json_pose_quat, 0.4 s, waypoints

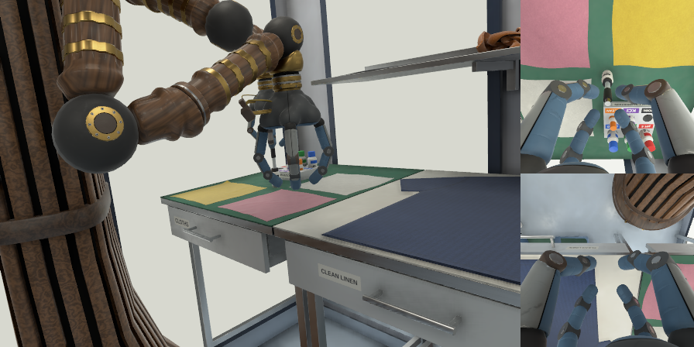R 379 -221 929, 0 0 -100, 41 91 0, 55, tips 0 -37 179, 37 0 179, 0 37 179, -37 0 179. L 519 288 958, 0 1 -100, -91 41 0, 43, tips 0 32 179, 31 0 178, 0 -31 179, -31 0 179. Base. Camera 70 -956 1083, 30 94 -17, 94 -32 -11
{"right": {"position": [0.379, -0.221, 0.929], "rotation": [0.002, -0.207, -0.978, 0.000], "gripper": 0.055, "thumb": [0.000, -0.037, 0.179], "index": [0.037, 0.000, 0.179], "middle": [0.000, 0.037, 0.179], "ring": [-0.037, 0.000, 0.179]}, "left": {"position": [0.519, 0.288, 0.958], "rotation": [0.002, -0.542, 0.840, 0.002], "gripper": 0.043, "thumb": [0.000, 0.032, 0.179], "index": [0.031, 0.000, 0.178], "middle": [0.000, -0.031, 0.179], "ring": [-0.031, 0.000, 0.179]}, "base": [0.000, 0.000, 0.000]}

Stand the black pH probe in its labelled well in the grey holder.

{"right": {"gripper": 0.054, "thumb": [0.000, -0.037, 0.178]}, "left": {"position": [0.517, 0.288, 0.870], "rotation": [-0.001, -0.542, 0.840, 0.000], "ring": [-0.030, 0.000, 0.179]}}
